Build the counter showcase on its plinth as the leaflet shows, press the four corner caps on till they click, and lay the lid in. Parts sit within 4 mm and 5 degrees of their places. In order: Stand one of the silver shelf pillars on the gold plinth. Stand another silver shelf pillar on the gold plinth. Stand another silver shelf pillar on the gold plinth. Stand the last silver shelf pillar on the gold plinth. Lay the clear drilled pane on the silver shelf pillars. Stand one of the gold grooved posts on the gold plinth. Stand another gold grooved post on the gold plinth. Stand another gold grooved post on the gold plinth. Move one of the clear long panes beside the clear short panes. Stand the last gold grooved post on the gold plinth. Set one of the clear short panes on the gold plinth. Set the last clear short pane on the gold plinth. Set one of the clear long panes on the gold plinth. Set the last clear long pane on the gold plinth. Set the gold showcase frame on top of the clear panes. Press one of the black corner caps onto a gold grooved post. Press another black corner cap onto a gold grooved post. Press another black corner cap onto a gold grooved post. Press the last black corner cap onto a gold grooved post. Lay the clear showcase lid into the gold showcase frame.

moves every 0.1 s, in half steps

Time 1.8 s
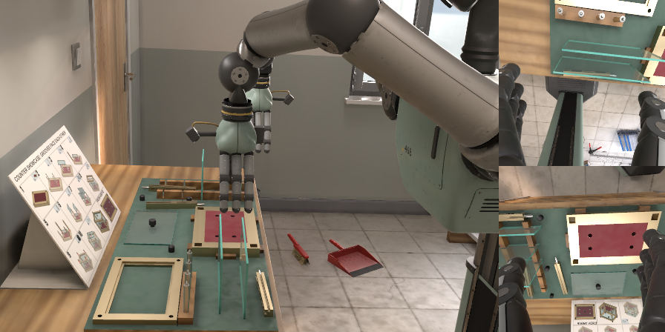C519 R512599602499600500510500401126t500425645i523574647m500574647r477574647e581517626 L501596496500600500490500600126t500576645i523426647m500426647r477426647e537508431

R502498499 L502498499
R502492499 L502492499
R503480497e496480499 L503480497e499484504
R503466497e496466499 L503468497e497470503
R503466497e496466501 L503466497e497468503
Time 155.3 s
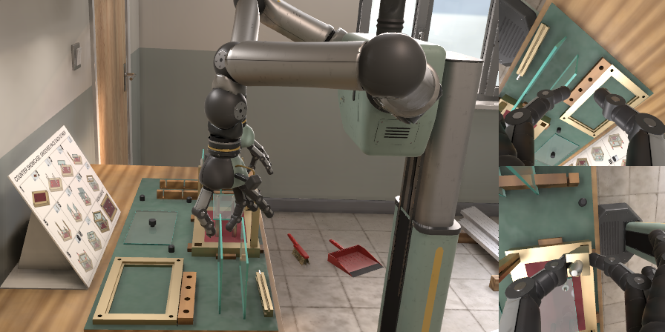C519 R505625611514596523599484505012t500484645i523579645m500513646r477579645e506508652 L496610482500600500421500438026t500523645i523398629m500479646r477401632e559525447

R510498493509500511500i500499500m500474487r500499500
R511498491509500511500
R510500493509500511500
R512500495509500511500
R512500495508500509500
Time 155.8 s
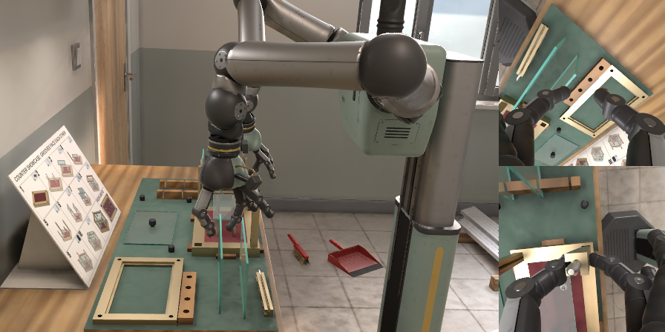C519 R507625609505595531600493504012t500484645i523577645m500513646r477577645e506507642 L496610482500600501421500438026t500523645i523398629m500479646r477401632e559525447

R510502495508500509500
R510502495507500510500
R510502493507500510500
R510502495
R509504496
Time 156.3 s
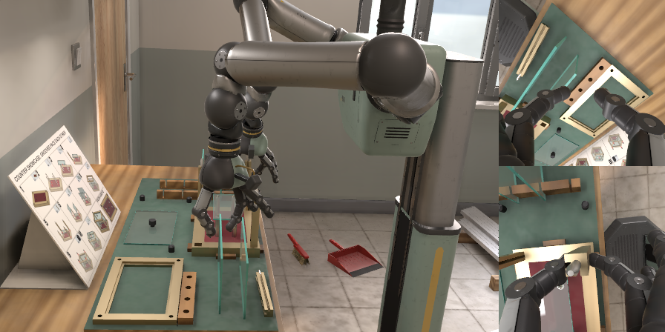C519 R510626607498593537600500504012t500484645i523577645m500513646r477578645e506508634 L496610482500600501421500438026t500523645i523398629m500479646r477401632e559525447

R507506498
R504508499e501504484
R504508501
R504508501
R504508501
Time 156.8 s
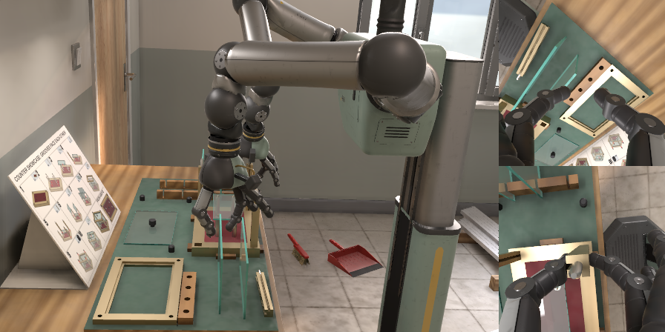C519 R510628606498593537600500504012t500484645i523577645m500513646r477578645e506509631 L496610482500600501421500438026t500523645i523398629m500479646r477401632e559525447

R501508502
R501508502
R502508501
hold
R501502502501500502500
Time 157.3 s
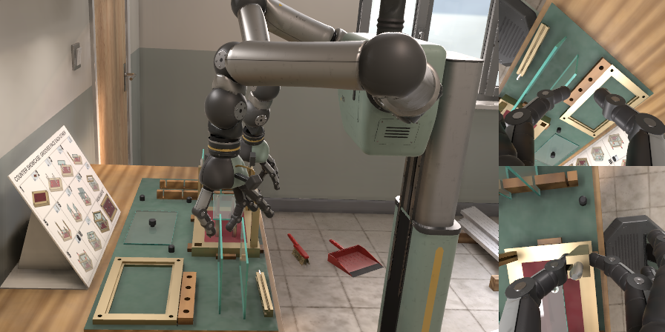C519 R511631606498593537600500504012t500484645i523577645m500513646r477578645e505511631 L496610482500600501421500438026t500523645i523398629m500479646r477401632e559525447

hold
R501498502500500500500
hold
hold
R501500502t500510496m500486495
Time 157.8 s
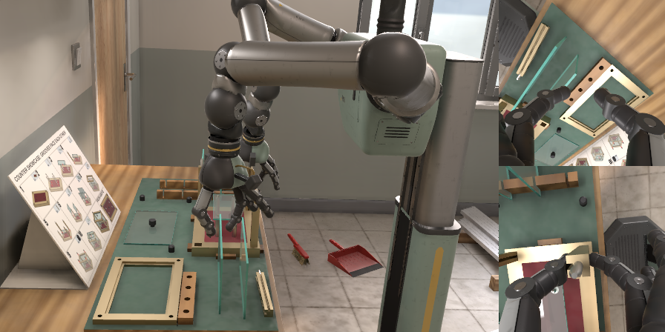C519 R511631606498593538600501504013t500484645i523577645m500514646r477578645e505511630 L496610482500600500421500438026t500523645i523398629m500479646r477401632e559525447

Rt500499500m500499500
Rm500501500
Rt500499500
Rt500499500
Ri500502499m500500499r500502499
Rt500495500i500503499m500504500r500503499
Rt500493500i500514493m500508500r500514493
Ri500517491m500508501r500517491
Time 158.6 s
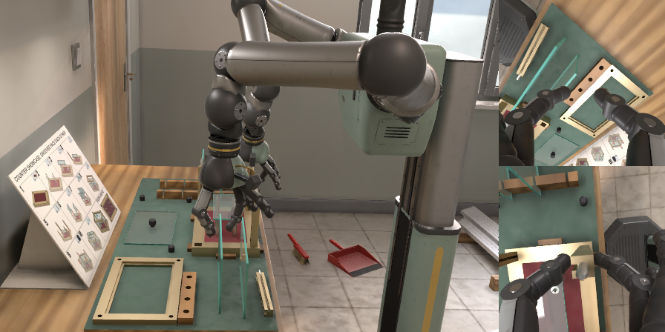C519 R510631606498593538600501504026t500478645i523585641m500521646r477586641e505511630 L496610482500600500421500438026t500523645i523398629m500479646r477401632e559525447

Ri500516490m500504501r500516490
Ri500511492r500511492
hold
Ri500507494
Ri500504496r500504496
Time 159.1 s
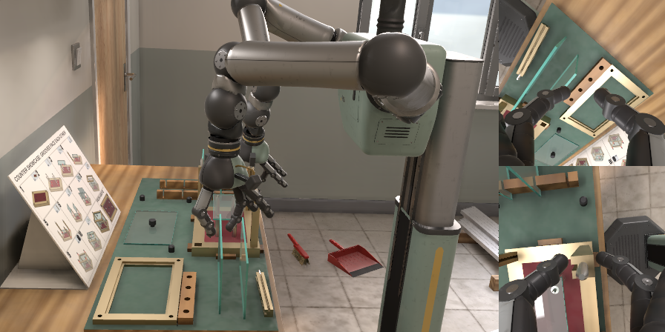C519 R510631606498593538600501504031t500475645i523600631m500523647r477600632e505511630 L496610482500600501421500438026t500523645i523398629m500479646r477401632e559525447

Ri500503497
Rr500503497
hold
R501486502i500501499
R501462502
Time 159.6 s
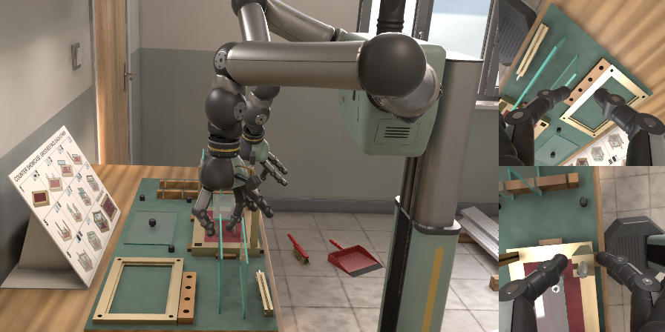C519 R510629606498593538600501504031t500475645i523602629m500523647r477599632e505510631 L496610482500600501421500438026t500523645i523398629m500479646r477401632e559525447

R502438501
R504418501r500504496
R497416516498506499500
R486434542494516500500e528456577
R474458567489520503500e524472603
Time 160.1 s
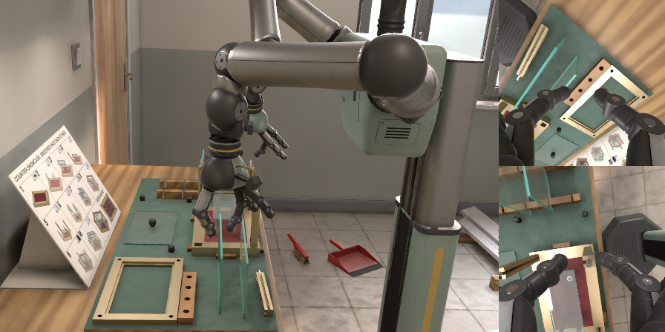C519 R508610611500594534600502497031t500475645i523602629m500523647r477599632e512497643 L496610482500600501421500438026t500523645i523398629m500479646r477401632e559525447

R469482587486522504500e520492618
R466496594484522504500e523504623
R468500595486522504500
R466498594486522504500
R468498595486522504500
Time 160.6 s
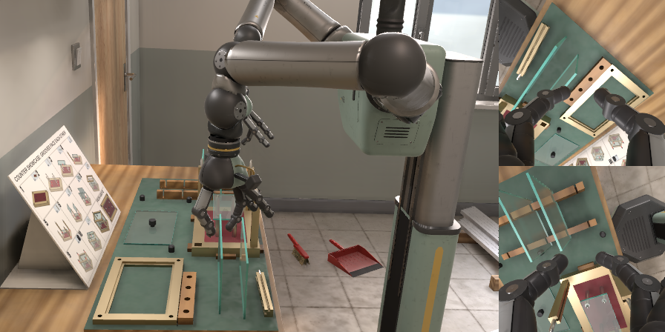C519 R498609637502598520597503476031t500475645i523602629m500523647r477599632e520498677 L496610482500600501421500439026t500523645i523398629m500479646r477401632e559525447

R466498594486522506500
R466498594486522506500
R466498594486522504500e552548592
R470500589486520504500e550552579
R472500581488518505500
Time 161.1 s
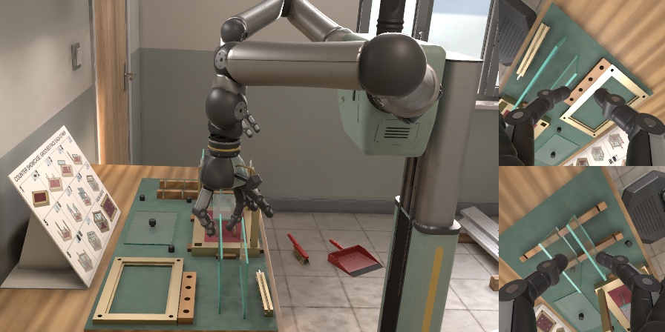C519 R488609661501600506590502456031t500475645i523602629m500523647r477599632e535509704 L496610482500600500421500438026t500523645i523398629m500479646r477401632e559525447

R476498568491516504500
R482498553493514502500
R486498540495510503500
R492498527497506503500
hold
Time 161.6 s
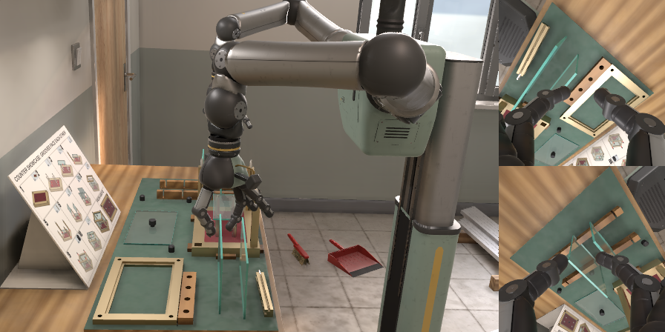C519 R484608673499600500585501448031t500475645i523602629m500523647r477599632e543516713 L496610482500600500421500438026t500523645i523398629m500479646r477401632e559525447

hold
hold
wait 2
R502500499
hold
hold
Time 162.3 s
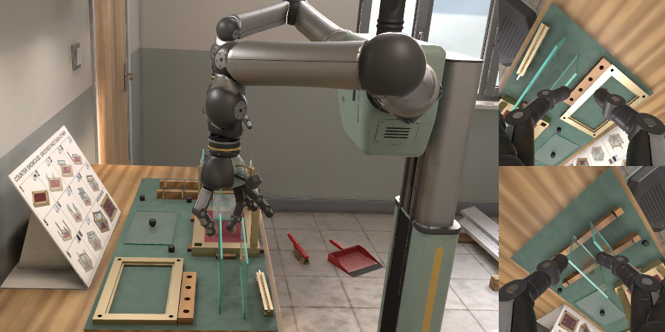C519 R484609673499600500585501448031t500475645i523602629m500523647r477599632e543516713 L496610482500600500421500438026t500523645i523398629m500479646r477401632e559525447

hold
B500504500
R502498501 B501515500
B501530500
B502544501
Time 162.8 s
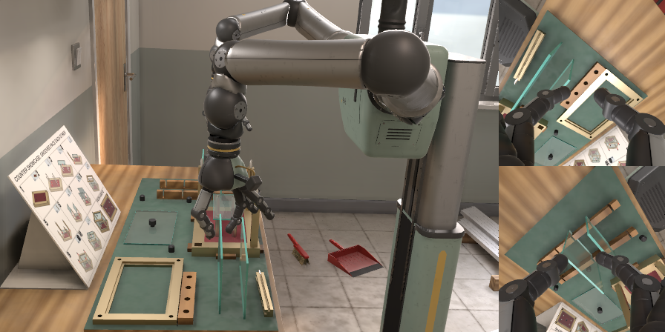C519 R484609666499600499585501448031t500475645i523602629m500523647r477599632e543516707 L496609475500600500421500439026t500523645i523398629m500479646r477401632e559525440

B502552501
B503556501
B503555501
B502546501
B501534501
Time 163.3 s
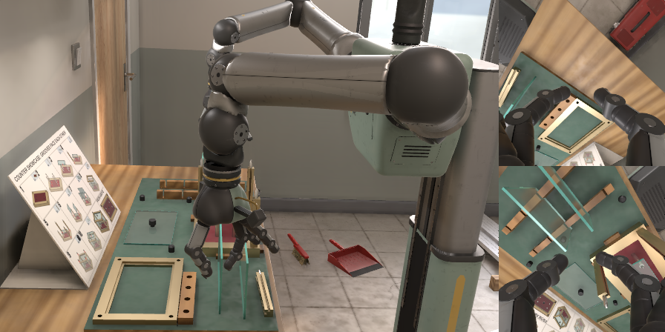C519 R484608634499600501585501448031t500475645i523602629m500523647r477599632e543516678 L497610443500600501422501438026t500523645i523398629m500479646r477401632e560525412

B501520500
hold
hold
hold
hold
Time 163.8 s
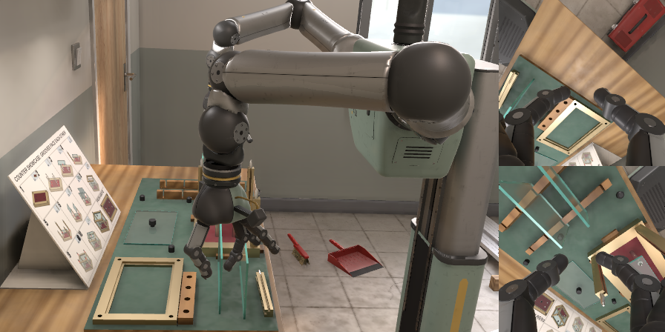C519 R484609633499600500585501448031t500475645i523602629m500523647r477599632e543516673 L497609443500600500421500438026t500523645i523398629m500479646r477401632e560525407

hold
hold
hold
hold
hold
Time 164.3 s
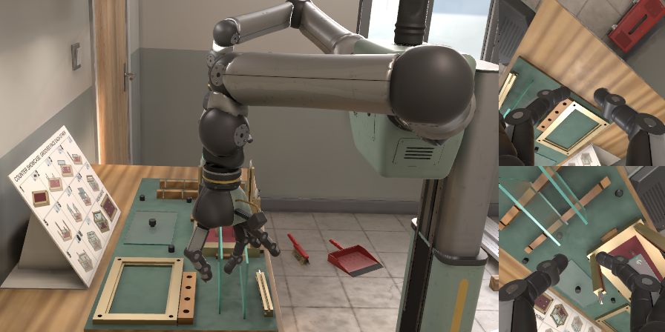C519 R484608632499600500585501448031t500475645i523602629m500523647r477599632e543516673 L497610442500600500421500438026t500523645i523398629m500479646r477401632e560525407

hold
Rt500498501i500499501m500502500r500501499
Rt500487504i500493506m500513503r500496503
Rt500469504i500483512m500526503r500490507
Rt500456500i500476515m500541500r500483510
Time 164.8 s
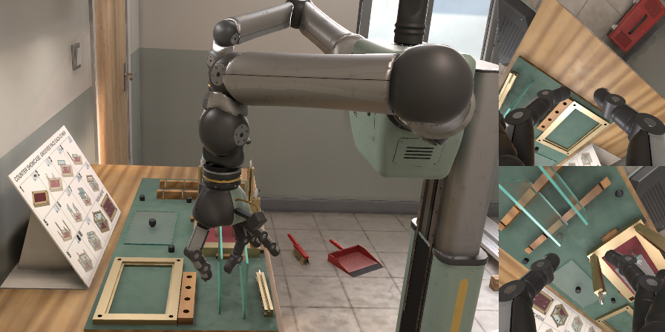C519 R484608632499600500585501448064t500458649i523592637m500540650r477590639e543516673 L497610442500600500421500438026t500523645i523398629m500479646r477401632e560525407

Rt500460497i500478512m500539497r500486508
Rt500472495
Rt500486496i500493503m500513497
Rr500503498
hold
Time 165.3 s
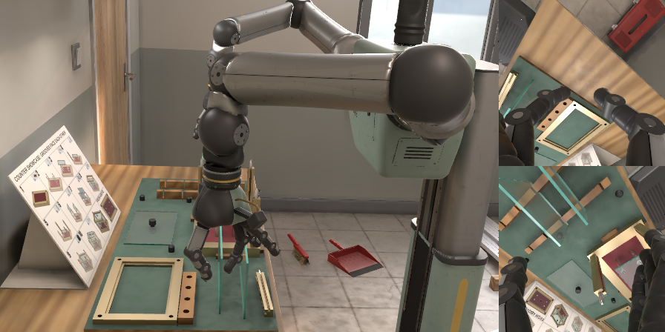C519 R484609632499600500585501448126t500426645i523575646m500574647r477574648e543516673 L497610442500600500421500438026t500523645i523398629m500479646r477401632e560525407

R506498487500498500500t500502499i500496500m500497500r500497498
R509498461500496500500t500505499i500492500m500493500r500494498
R515498436500492500500t500509500i500490500m500490500r500490498
R517498411500488500500t500510500i500490500m500490500r500493498
R522498396500486500500t500510500i500490500m500490500r500492499e452472451
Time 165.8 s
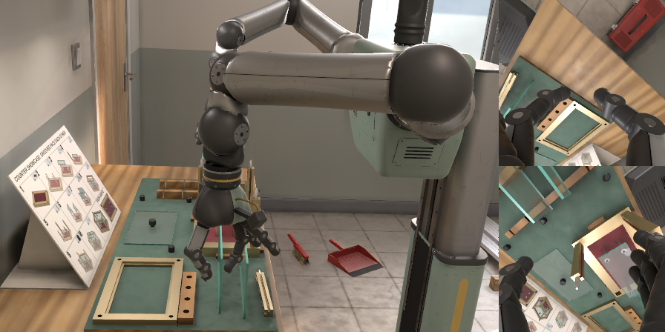C519 R487609616499600501589501454109t500435645i523562647m500562647r477563647e537513668 L497610442500600500421500438026t500523645i523398629m500479646r477401632e560525407

R522498394500488500500t500508500i500489500m500490500r500491500e450470444
R522498396498488499500t500507500i500489500m500489500r500490500e451474440
R522498396498486499500t500506500i500488500m500489500r500489500e450478435
R524498397498486499500t500507500i500488500m500489500r500489500e450482429
R521500398498486499500t500507499i500488500m500489500r500489500e451484425
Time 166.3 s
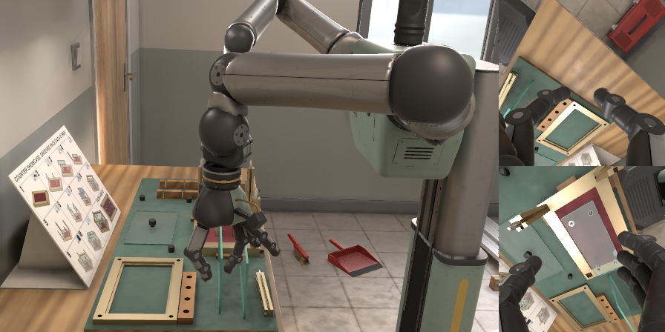C519 R493608587499600500594501466084t500445646i523545647m500546647r477548647e524506650 L497610442500600500421500438026t500523645i523398629m500479646r477401632e560525407

R521500398500488500500t500508499i500488500m500489500r500489500e453486420
R522498396499488502500t500509500i500488500m500488500r500488500e456488414
R522498396498486501500t500509500i500488500m500488500r500488500e463492412
R522498396498486499500t500510500i500488500m500488500r500488500e466494409
R522498396498486499500t500510500i500488500m500488500r500488500e470500402
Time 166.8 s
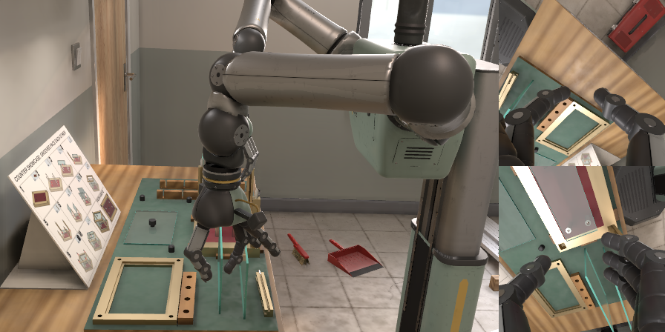C519 R499608557499600500598501478055t500456645i523528647m500529647r477531647e513502626 L497610442500600500421500438026t500523645i523398629m500479646r477401632e560525407

R522500396498486499500t500510500i500488500m500488500r500488500e476500403
R521500398498488499500t500511500i500490500m500488500r500488500e484502404
R522498396498488499500t500512500i500495500m500494500r500494500
R522498396499486502500t500512500i500496500m500495500r500494500
R521498398499486502500t500512500i500498500
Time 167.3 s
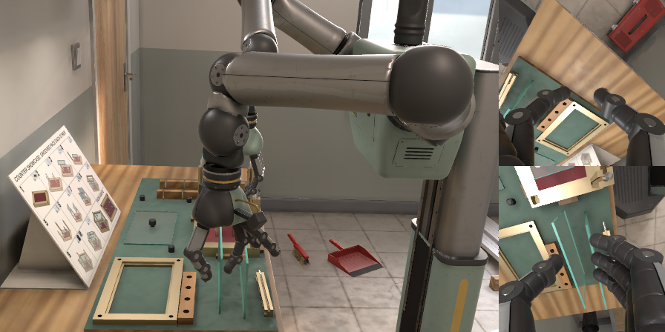C519 R505608528499600500600501491028t500471645i523517647m500517647r477518647e509503598 L497610442500600500421500438026t500523645i523398629m500479646r477401632e560525407

R520502402498486499500t500512500
R520510410498486499500t500504499i500497499m500497499r500496499e509512413
R516522430498486501500t500501500i500499500m500500499r500499500
R510538457498488501500t500503500i500501500
R504544485498490501500t500504499i500499500m500499500r500499500
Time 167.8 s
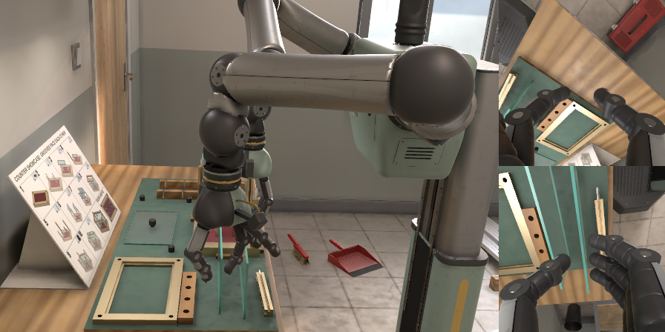C519 R509615508499600499600501503019t500479645i523516646m500516646r477516647e510507577 L497610441500600501421500438026t500523645i523398629m500479646r477401632e560525407

R502534499500492500500t500510497i500496499m500496499r500495499
R501520502500496500500t500502500i500501500m500501500r500501500
R501510502r500501500
Rt500498501
Rr500501500
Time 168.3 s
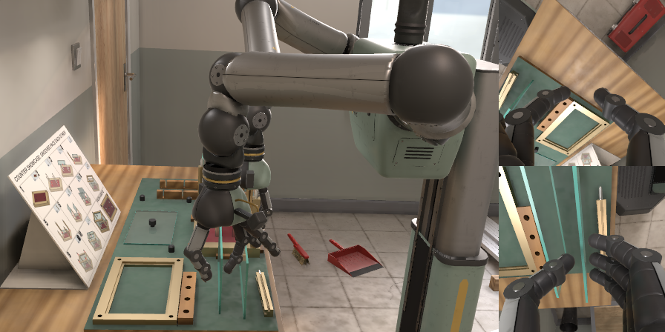C519 R508619508499600499600501506016t500482645i523516646m500516646r477515647e509511575 L497610442500600501421500438026t500523645i523398629m500479646r477401632e560525407

hold
hold
hold
R503498505
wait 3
R501514502
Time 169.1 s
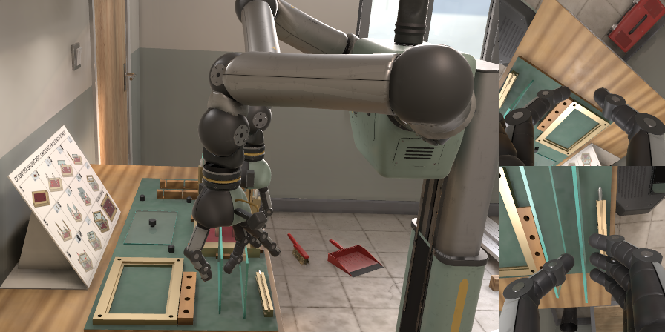C519 R508619509499600499600501506016t500482645i523516646m500516646r477516647e509511575 L497610442500600500421500438026t500523645i523398629m500479646r477401632e560525407

R500530500
R502538501
R501538502
R501532502
R501522502
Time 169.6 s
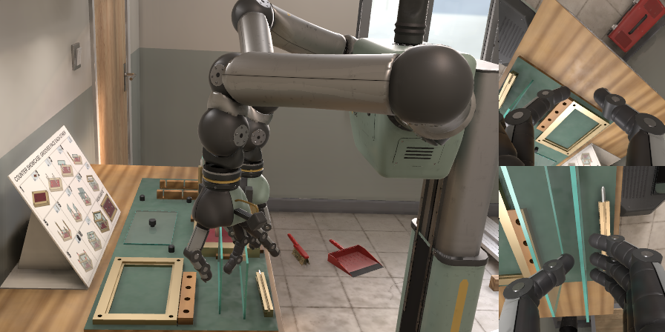C519 R508629508500600499600500506017t500482645i523516646m500516646r477516647e507517573 L497610442500600501421500438026t500523645i523398629m500479646r477401632e560525407

hold
hold
hold
Rt500503500i500497500m500497500r500496500
Rt500504500i500495500m500496500r500495500
Rr500495500
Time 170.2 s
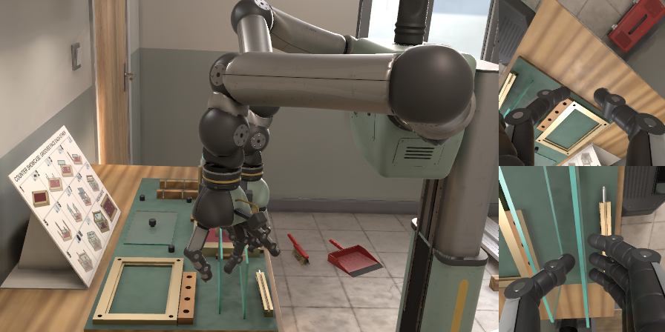C519 R508630508499600499600501506013t500484645i523514647m500515646r477513647e507518573 L497610442500600501421500438026t500523645i523398629m500479646r477401632e560525407

Rt500504500i500495500m500496500r500495500
Rt500504500i500495500m500496500r500495500
Rt500504500i500495500m500496500r500495500
Rt500504500i500495500m500496500r500495500
Rt500499500i500495500m500496500r500499500
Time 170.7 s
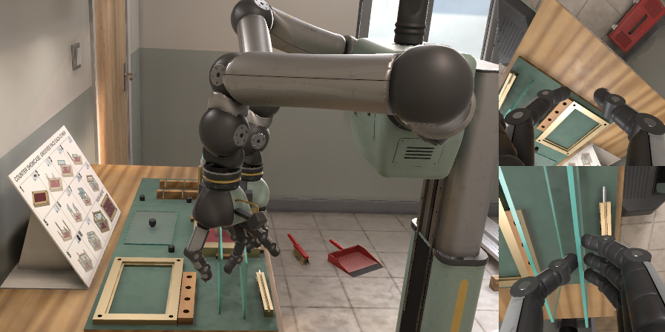C519 R508630508499600499600501506003t500488645i523508647m500509646r477508647e507518573 L497610442500600501421500438026t500523645i523398629m500479646r477401632e560525407

Rt500499500i500499500m500496500
Rt500504499i500498499m500499500r500496499
Rt500514494i500494497m500496498r500492497
Rt500522489i500490495m500492495r500488494
Rt500523488i500488495m500490495r500487494
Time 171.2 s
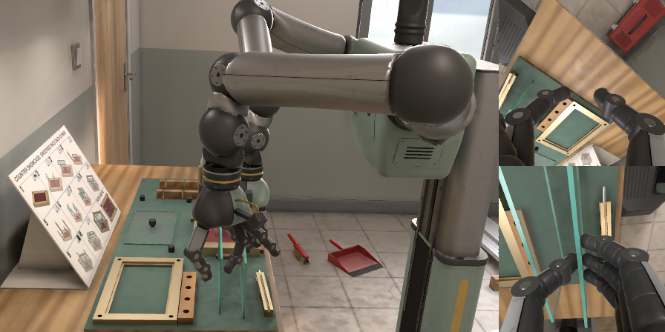C519 R508630508500600499600501506000t500490645i523506647m500507646r477506647e507518573 L497610442500600501421500438026t500523645i523398629m500479646r477401632e560525407

Ri500488494m500490495
Rr500487494
hold
hold
R504468501e510476503
R502436501500502500500
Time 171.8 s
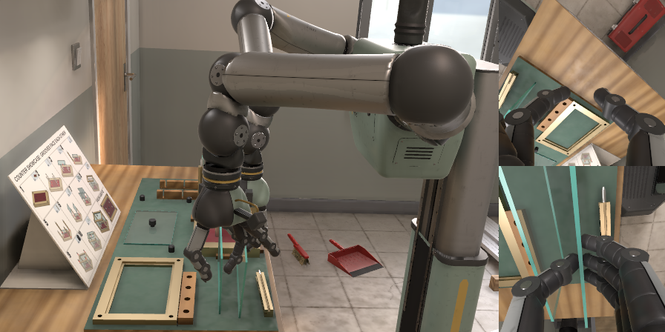C519 R508628508500600499600501506000t500490644i523506646m500506646r477506647e508516573 L497610442500600501421500438026t500523645i523398629m500479646r477401632e560525407

R501410502500510500500
R503396503499518498500
R501390502499526496500
R499390504501532496500
R499390504501532496500e527452516
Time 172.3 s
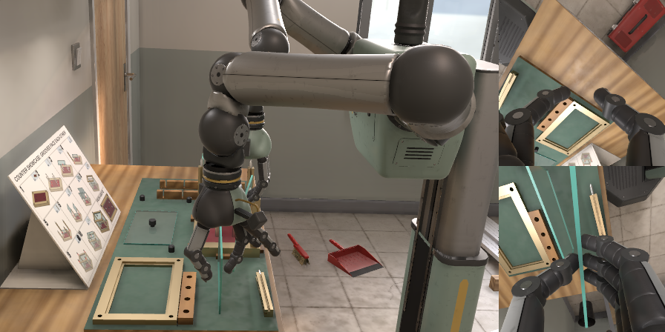C519 R508600509501600499599499486000t500490644i523506646m500506646r477506647e513502581 L497610442500600500421500438026t500523645i523398629m500479646r477401632e560525407

R501392504501532496500e529452515
R499398512499534496500e525458520
R495408524499536496500e521464529
R489436545499538496500e518468545
R484462564499538498500e509476561
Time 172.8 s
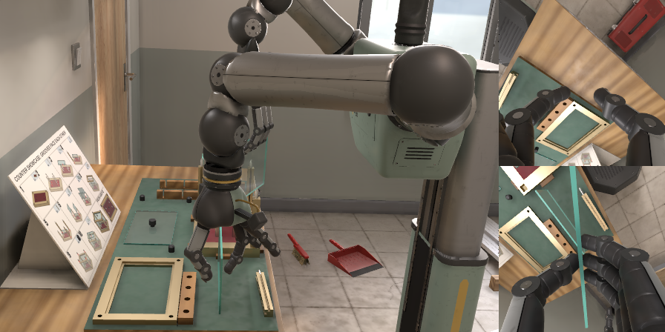C519 R506575513505600497589495455000t500490644i523506646m500506646r477506647e519490590 L497610441500600501421500438026t500523645i523398629m500479646r477401632e560525407

R480482577499538498500e497494576
R477492585497538497500e489508582
R477498587497536497500e490514585
R477498587498538499500e498510585
R479500586498538499500e515498577
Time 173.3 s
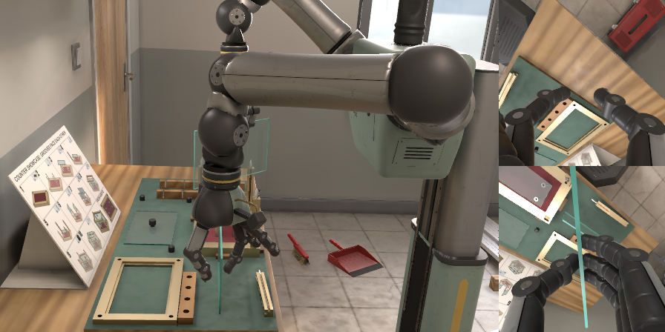C519 R499573536505600493567491426000t500490644i523506646m500506646r477506647e518491613 L497610442500600501421500438026t500523645i523398629m500479646r477401632e560525407

R479498586497536497500e521498577
R479496588497538497500e519508578
R479498588499538498500
R479498588499536498500
R477498587498536499500e529510567
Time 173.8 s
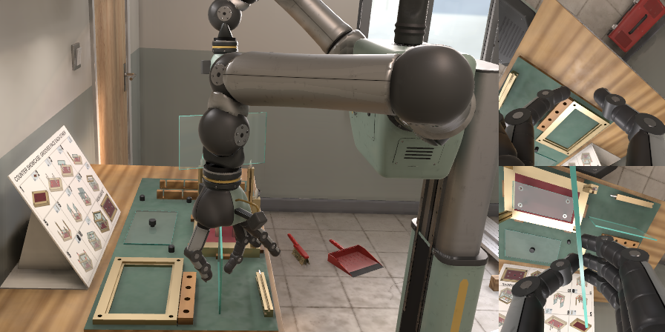C519 R492573559504599488536487408000t500490644i523506646m500506646r477506647e523494636 L497610442500600501421500438026t500523645i523398629m500479646r477401632e560525407

R477498585498538499500e537500559
R480498584496538499500e533508558
R479498588496538499500e529518558
R479498588498536499500e526522553
R477498587498538499500e527524550
